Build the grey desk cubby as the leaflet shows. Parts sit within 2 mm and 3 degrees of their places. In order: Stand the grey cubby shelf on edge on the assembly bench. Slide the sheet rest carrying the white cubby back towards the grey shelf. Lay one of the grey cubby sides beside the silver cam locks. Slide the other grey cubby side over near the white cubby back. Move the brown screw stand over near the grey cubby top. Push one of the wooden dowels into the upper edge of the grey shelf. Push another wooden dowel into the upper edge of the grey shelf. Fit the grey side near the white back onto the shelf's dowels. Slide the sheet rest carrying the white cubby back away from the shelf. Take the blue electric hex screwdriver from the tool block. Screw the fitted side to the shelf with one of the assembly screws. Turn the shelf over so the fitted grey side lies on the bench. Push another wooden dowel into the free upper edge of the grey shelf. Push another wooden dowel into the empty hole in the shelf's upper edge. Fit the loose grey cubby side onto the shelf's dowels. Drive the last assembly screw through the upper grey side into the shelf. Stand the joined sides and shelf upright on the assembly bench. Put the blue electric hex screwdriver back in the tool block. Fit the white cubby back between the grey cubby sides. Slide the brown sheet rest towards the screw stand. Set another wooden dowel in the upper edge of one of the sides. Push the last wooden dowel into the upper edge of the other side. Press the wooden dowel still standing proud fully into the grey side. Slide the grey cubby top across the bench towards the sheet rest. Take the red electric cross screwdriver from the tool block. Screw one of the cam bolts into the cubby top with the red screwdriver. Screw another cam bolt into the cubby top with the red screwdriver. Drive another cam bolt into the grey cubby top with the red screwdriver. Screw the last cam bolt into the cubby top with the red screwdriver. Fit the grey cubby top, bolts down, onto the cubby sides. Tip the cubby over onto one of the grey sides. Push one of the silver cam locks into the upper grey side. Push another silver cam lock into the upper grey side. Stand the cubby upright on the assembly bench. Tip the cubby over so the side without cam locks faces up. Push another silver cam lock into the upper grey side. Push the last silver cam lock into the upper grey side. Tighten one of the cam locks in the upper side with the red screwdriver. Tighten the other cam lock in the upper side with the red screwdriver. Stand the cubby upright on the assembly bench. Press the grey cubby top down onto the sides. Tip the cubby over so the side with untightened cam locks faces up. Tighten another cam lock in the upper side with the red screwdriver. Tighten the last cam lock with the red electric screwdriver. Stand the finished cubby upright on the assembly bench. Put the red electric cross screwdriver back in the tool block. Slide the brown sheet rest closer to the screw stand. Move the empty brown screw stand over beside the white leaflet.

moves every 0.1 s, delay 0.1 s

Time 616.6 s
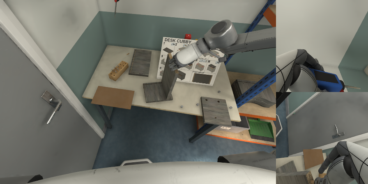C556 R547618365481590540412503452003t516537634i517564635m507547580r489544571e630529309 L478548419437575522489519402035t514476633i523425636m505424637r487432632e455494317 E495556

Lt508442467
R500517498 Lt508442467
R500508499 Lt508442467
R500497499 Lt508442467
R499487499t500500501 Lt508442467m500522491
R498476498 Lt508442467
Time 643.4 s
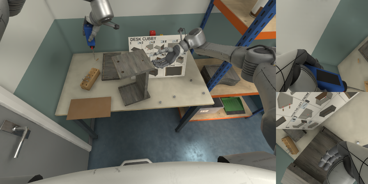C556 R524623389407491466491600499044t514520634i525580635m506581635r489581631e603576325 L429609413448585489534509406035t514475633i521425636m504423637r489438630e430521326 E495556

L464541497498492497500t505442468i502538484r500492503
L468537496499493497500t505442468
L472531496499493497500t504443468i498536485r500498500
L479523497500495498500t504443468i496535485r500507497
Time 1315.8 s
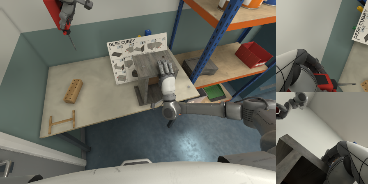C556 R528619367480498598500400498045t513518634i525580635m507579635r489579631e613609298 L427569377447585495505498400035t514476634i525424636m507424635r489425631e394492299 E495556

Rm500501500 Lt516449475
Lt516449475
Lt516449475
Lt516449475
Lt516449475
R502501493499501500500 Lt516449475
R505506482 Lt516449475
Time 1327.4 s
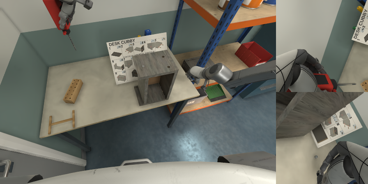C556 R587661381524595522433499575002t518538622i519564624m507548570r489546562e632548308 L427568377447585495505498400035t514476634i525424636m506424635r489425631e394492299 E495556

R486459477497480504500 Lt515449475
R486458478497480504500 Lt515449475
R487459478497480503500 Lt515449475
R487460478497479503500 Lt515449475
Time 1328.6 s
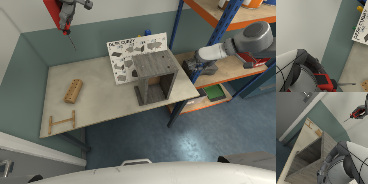C556 R568611358493596526400493499002t518538622i519564624m507548570r489546562e644532285 L427568377447585495505498400035t514476634i525424636m506424635r489425631e394492299 E495556

R472460496507481499500 Lt515449475
R472462497507481499500 Lt515449475
R473469500506481499500 Lt515449475
R473479504505481499500 Lt515449475
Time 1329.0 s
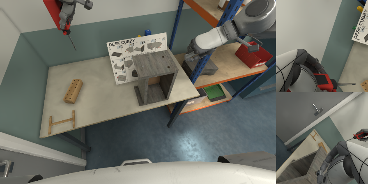C556 R557595357486594532404496471002t518538622i519564624m507548570r489546562e642528289 L427569377447585495505498400035t514476634i525424636m506424635r489425631e394492299 E495556

R473494509504481499500 Lt515449475
R473508514502480499500 Lt515449475
R474523519501480499500 Lt515449475
R475531522500481499500 Lt515449475
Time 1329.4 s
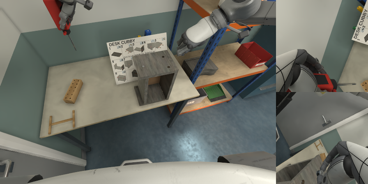C556 R546592361478592533416499446002t518538622i519564624m507548570r489546562e635530301 L427568377447585496505498400035t514476634i525424636m506424635r489425631e394492299 E495556

R478532521499484499500 Lt515449475
R481528516499487499500 Lt515449475
R488524509500492499500 Lt515449475
R495519503501496499500 Lt515449475
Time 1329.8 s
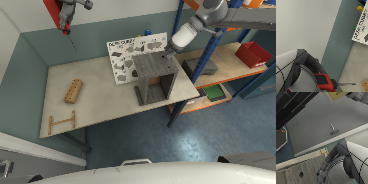C556 R537605369472593525431499427002t518538622i519564624m507548570r489546562e623540316 L427569377447585495505498400035t514476634i525424636m506424635r489425631e394492298 E495556

R499510500 Lt515449475
R500503498 Lt515449475
Lt515449475
Lt515449475
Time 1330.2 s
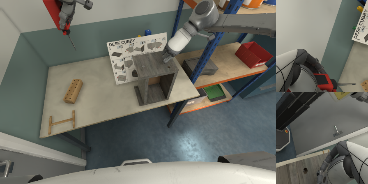C556 R535610371471593525434500425002t518538622i519564624m507548570r489546562e620543319 L427568377447585496505498400035t514476634i525424636m506424635r489425631e394492299 E495556

R500500498 Lt515449475
R504506495 Lt515449475
R508511492 Lt515449475
R509512491 Lt515449475
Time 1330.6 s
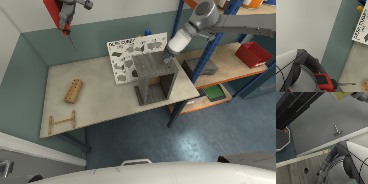C556 R536611370472593525434500425002t518538622i519564624m507548570r489546562e621544319 L427569377447585495505498400035t514476634i525424636m506424635r489425631e394492299 E495556

R506510493 Lt515449475
R503508496500499500500 Lt515449475
R500506498 Lt515449475
R499503499 Lt515449475
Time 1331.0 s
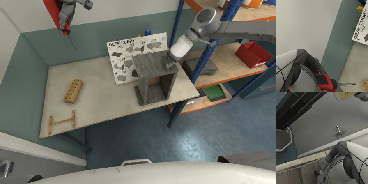C556 R539616368471593525434500425002t518538622i519564624m507548570r489546562e623546317 L427568377447585496505498400035t514476634i525424636m506424635r489425631e394492299 E495556

Lt515449475
Lt515449475
Lt515449475
R500499498500500501500 Lt515449475
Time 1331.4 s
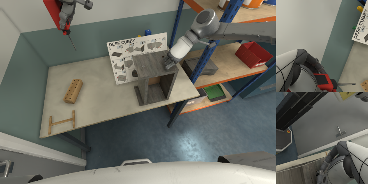C556 R539617368471593524435500424002t518538622i519564624m507548570r489546562e623546317 L427569377447585495505498400035t514476634i525424636m506424635r489425631e394492299 E495556

R500499498501501506500 Lt515449475
R501499499501501509500 Lt515449475
R502500498500500510500 Lt515449475r500507499
R501500499499500508500 Lt515449475
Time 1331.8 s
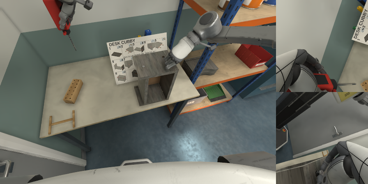C556 R539617368464590525434495425002t518538622i519564624m507548570r489546562e625549315 L427569377447585495505498400035t514476634i525424636m506424635r489425631e394492299 E495556

R500500499499500506500 Lt515449475
R500499499499500505500t501505498i500496498 Lt515449475r500508498
R500500498 Lt515449475
Lt515449475
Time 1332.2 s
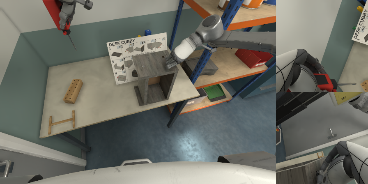C556 R539617368456587523435487425002t518538622i519564624m507548570r489546562e626553314 L427569377447585495505498400035t514476634i525424636m506424635r489425631e394492299 E495556

Lt515449475
Lt515449475
Lt515449475m500515494
Lt515449475
Lt515449475
Lt515449475
R499500498 Lt515449475
Lt515449475
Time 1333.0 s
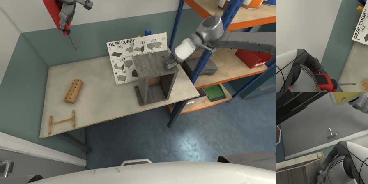C556 R539617368456587523435487425002t518538622i519564624m507548570r489546562e626553313 L427568377447585495505498400035t514476634i525424636m506424635r489425631e394492299 E495556

Lt515449475
Lt515449475
Lt515449475
Lt515449475
R499498499499500500500 Lt515449475
Lt515449475
R499499499499500499500 Lt515449475
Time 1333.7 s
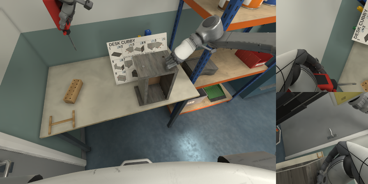C556 R539617368456587523435487425002t518538622i519564624m507548570r489546562e626553314 L427568377447585495505498400035t514476634i525424636m506424635r489425631e394492299 E495556

R500499499 Lt515449475
R500499499500500499500 Lt515449475
R500499499500500499500 Lt515449475
Lt515449475
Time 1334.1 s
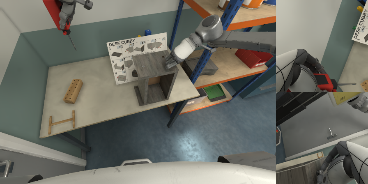C556 R539617368457587522435487425002t518538622i519564624m507548570r489546562e626553314 L427569377447585495505498400035t514476634i525424636m506424635r489425631e394492299 E495556

R500500498500500499500 Lt515449475
R499500498501500498500 Lt515449475
R499499498501500497500 Lt515449475
Rt501503500i501497499 Lt515449475
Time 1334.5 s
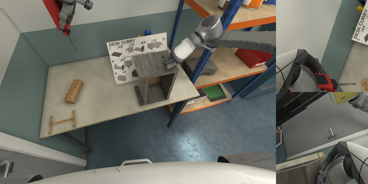C556 R539618368458588522435488425002t518538621i519564624m507548570r489546562e625552314 L427568377447585495505498400035t514476634i525424636m506424635r489425631e394492299 E495556

Rt500502500m500500501r500500502 Lt515449475
Rm500500502 Lt515449475
Ri500497499m500500503r500499502 Lt515449475
Lt515449475
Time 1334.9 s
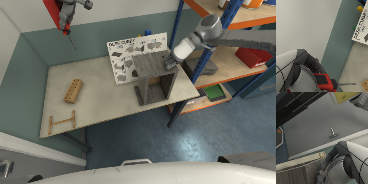C556 R539618368460589523435490425002t518538622i519565624m507548571r489545563e625552315 L427568377447585495505498400035t514476634i525424636m506424635r489425631e394492299 E495556

R499500499 Lt515449475
R499500499501500498500 Lt515449475
R499500499501499497500 Lt515449475
R499500499501500497500 Lt515449475
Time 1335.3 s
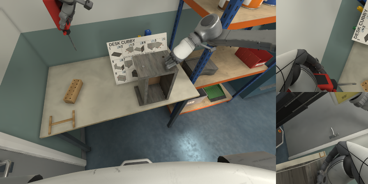C556 R539618368461589523435491425002t518538622i518565624m507548573r489545564e625551315 L427568377447585495505498400035t514476634i525424636m506424635r489425631e394492299 E495556

R499500499501500497500 Lt515449475
R499500498501500496500 Lt515449475
R499500498501500496500 Lt515449475
Lt515449475
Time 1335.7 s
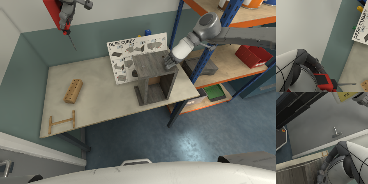C556 R539618368465590524435495425002t518538622i518565624m507548573r489545564e624550316 L427569377447585495505498400035t514476634i525424636m506424635r489425631e394492299 E495556

R500500498500500498500t501503499 Lt515449475
Ri501496499m500500499 Lt515449475
Rt501504499r500501499 Lt515449475
Ri501495498m500500498 Lt515449475
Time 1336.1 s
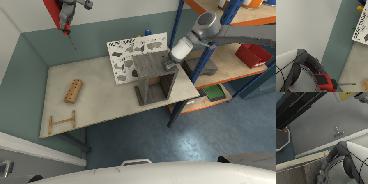C556 R539618368468591525434497425002t518538622i518565624m507548573r489545564e624548316 L427569377447585495505498400035t514476634i525424636m506424635r489425631e394492299 E495556

R500499498m500500498r500501498 Lt515449475
Lt515449475
Lt515449475
Lt515449475
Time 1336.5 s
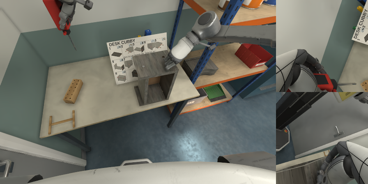C556 R539618368468591524434497425002t518538622i519565624m507548570r489546562e624548316 L427569377447585495505498400035t514476634i525424636m506424635r489425631e394492299 E495556

Lt515449475
Rt500502499i500497499 Lt515449475
Rt500501500i500499500 Lt515449475
R499500499t500499500i500501500 Lt515449475
Lt515449475
Rt500499500i500502500 Lt515449475
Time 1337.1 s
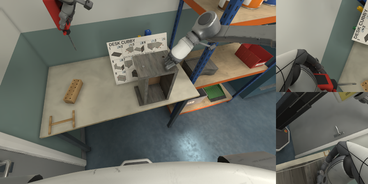C556 R539618368468591524434497425003t518537622i519565624m507548570r489546562e624548316 L427568377447585495505498400035t514476634i525424636m506424635r489425631e394492299 E495556

Rt500498500 Lt515449475
Rt500497500i500503500 Lt515449475
Lt515449475
Rt500497500i500503500 Lt515449475
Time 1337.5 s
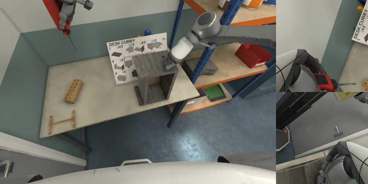C556 R539618368468591524434497425005t517536622i519566623m507548570r489546562e624549316 L427569377447585495505498400035t514476634i525424636m506424635r489425631e394492299 E495556

Lt515449475
Ri499502501 Lt515449475
Rt499498501m500499509r500498509 Lt515449475r500509498
Rt500501501i500499500 Lt515449475
Rt500503500i501497499m500500505r500499504 Lt515449475
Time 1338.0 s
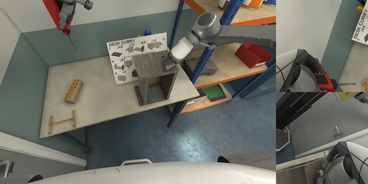C556 R539618368468591524434497425008t517533622i518569624m507546575r490544567e624549316 L427568377447585495505498400035t514476634i525424636m506424635r489425631e394492299 E495556

Rt500504499i501496498m500501498r500500497 Lt515449475
Rt500499500i500500501m500501502r500500501 Lt515449475
Rm500500502 Lt515449475
R500498498t499494501i499504501 Lt515449475
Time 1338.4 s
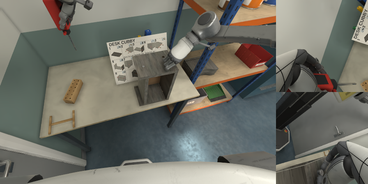C556 R539618368468591524434497425005t517535621i519567623m507547578r490544569e624549316 L427569377447585495505498400035t514476634i525424636m506424635r489425631e394492299 E495556

R500498498t499495501i499505501m500500501 Lt515449475
R499496498t500497501 Lt515449475
R499493498i500501500 Lt515449475
R499491498499500498500t500501500i500499500 Lt515449475
